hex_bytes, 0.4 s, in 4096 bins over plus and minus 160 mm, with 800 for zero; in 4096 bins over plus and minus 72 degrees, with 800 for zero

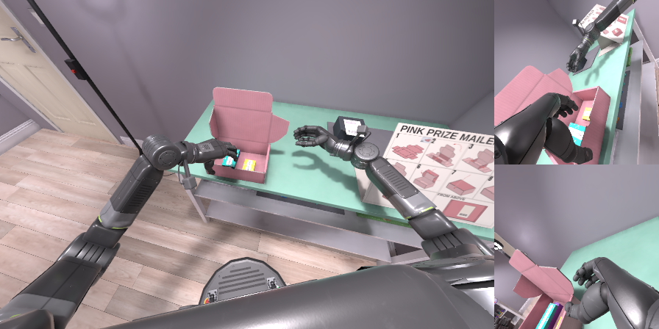R 198 433 471, -97 22 7, 7 -1 100, 41, tips 15 19 124, 21 75 125, 4 75 125, -13 76 121, -28 78 109. L -81 458 357, 15 96 24, -83 26 -49, 76, tips 15 -2 125, 21 -92 125, 4 -92 125, -13 -93 121, -27 -94 107. Base. Head -10 50. Camera 1389, 0 79 62, 100 0 0

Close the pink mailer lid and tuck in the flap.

7DCB4783380080480491C80080080080080080080080080080080080080080080093A53D8B87EB8038A61777FF8318008017BB8018067BD8017FF7BC8017F87D27EE800800800800800
